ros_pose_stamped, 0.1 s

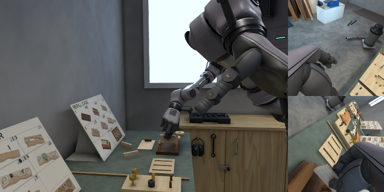R 283 -381 87, 32 -16 -93, 50 87 2, 2, tips 15 38 124, 21 55 125, 5 55 125, -12 42 56, -28 40 51. L 572 420 366, 63 13 -77, 49 -84 25, 96, tips 15 12 123, 26 -105 124, 5 -106 125, -16 -106 122, -40 -102 103. Base. Camera 793 647 439, -35 -93 -13, -93 36 -2
right_pose: {position: {x: 0.2828, y: -0.3805, z: 0.0874}, orientation: {x: 0.255, y: 0.949, z: -0.038, w: 0.180}}
right_gripper: {position: 0.0019}
right_thumb: {thumb_x: 0.0146, thumb_y: 0.0383, thumb_z: 0.1242}
right_index: {index_x: 0.0211, index_y: 0.0552, index_z: 0.1254}
right_middle: {middle_x: 0.0050, middle_y: 0.0551, middle_z: 0.1253}
right_ring: {ring_x: -0.0117, ring_y: 0.0418, ring_z: 0.0558}
right_little: {little_x: -0.0276, little_y: 0.0396, little_z: 0.0509}
left_pose: {position: {x: 0.5717, y: 0.4203, z: 0.3665}, orientation: {x: 0.896, y: 0.284, z: 0.339, w: 0.033}}
left_gripper: {position: 0.0960}
left_thumb: {thumb_x: 0.0150, thumb_y: 0.0120, thumb_z: 0.1231}
left_index: {index_x: 0.0259, index_y: -0.1054, index_z: 0.1244}
left_middle: {middle_x: 0.0050, middle_y: -0.1062, middle_z: 0.1253}
left_ring: {ring_x: -0.0161, ring_y: -0.1063, ring_z: 0.1217}
left_little: {little_x: -0.0397, little_y: -0.1020, little_z: 0.1032}
base: {forward: 0.0000, left: 0.0000, turn_left: 0.000}

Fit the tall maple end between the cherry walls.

right_pose: {position: {x: 0.2829, y: -0.3804, z: 0.0828}, orientation: {x: 0.255, y: 0.949, z: -0.038, w: 0.180}}
right_gripper: {position: 0.0000}
right_thumb: {thumb_x: 0.0193, thumb_y: 0.0684, thumb_z: 0.1102}
right_index: {index_x: 0.0201, index_y: 0.0380, index_z: 0.1177}
right_middle: {middle_x: 0.0050, middle_y: 0.0400, middle_z: 0.1173}
right_ring: {ring_x: -0.0115, ring_y: 0.0418, ring_z: 0.0557}
right_little: {little_x: -0.0274, little_y: 0.0397, little_z: 0.0509}
left_pose: {position: {x: 0.5717, y: 0.4202, z: 0.3662}, orientation: {x: 0.896, y: 0.284, z: 0.339, w: 0.033}}
base: {forward: -0.0002, left: -0.0001, turn_left: 0.000}
